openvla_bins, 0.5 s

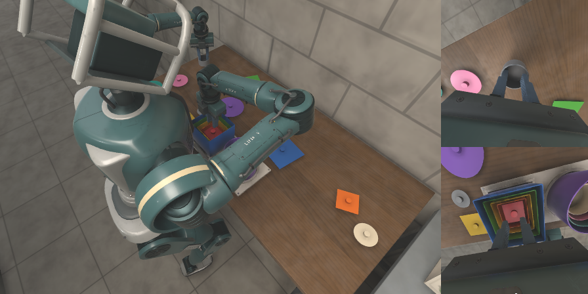R -30 -96 894, 2 56 83, 63 64 -45, 24. L -86 -452 1206, 2 56 83, 100 -5 0, 28. Base. Camera 811, -2 -56 -83

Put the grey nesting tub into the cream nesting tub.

175 145 88 128 128 128 88 152 189 58 129 148 157 67 128 128 128
